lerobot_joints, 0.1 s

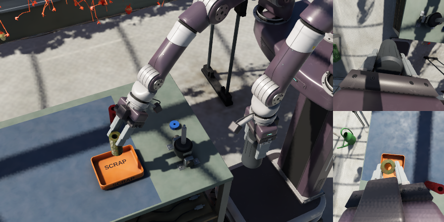R joints -14 61 23 48 -1 9 1, 709 -30 171, 61 15 -78, 24 -97 0, 36. L joints 7 11 25 112 0 32 167, 385 230 265, -1 0 -100, -11 -99 0, 59. Torso joints 837. Base. Camera 935 814 1278, -28 -60 -75, -91 42 0
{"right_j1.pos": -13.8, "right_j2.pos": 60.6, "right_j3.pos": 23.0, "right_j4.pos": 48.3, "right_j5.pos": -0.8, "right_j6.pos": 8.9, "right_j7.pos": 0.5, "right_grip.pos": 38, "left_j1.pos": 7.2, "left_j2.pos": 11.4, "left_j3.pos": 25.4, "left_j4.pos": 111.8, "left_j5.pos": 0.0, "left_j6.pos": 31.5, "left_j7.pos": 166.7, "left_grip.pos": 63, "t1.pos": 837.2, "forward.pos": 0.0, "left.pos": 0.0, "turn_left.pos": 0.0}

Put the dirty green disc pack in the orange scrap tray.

{"right_j1.pos": -13.6, "right_j2.pos": 68.5, "right_j3.pos": 21.7, "right_j4.pos": 43.3, "right_j5.pos": -0.6, "right_j6.pos": 6.8, "right_j7.pos": 0.1, "right_grip.pos": 0, "left_j1.pos": 7.2, "left_j2.pos": 11.4, "left_j3.pos": 25.5, "left_j4.pos": 111.8, "left_j5.pos": 0.1, "left_j6.pos": 31.6, "left_j7.pos": 166.6, "left_grip.pos": 48, "t1.pos": 837.4, "forward.pos": 0.0, "left.pos": 0.0, "turn_left.pos": 0.0}
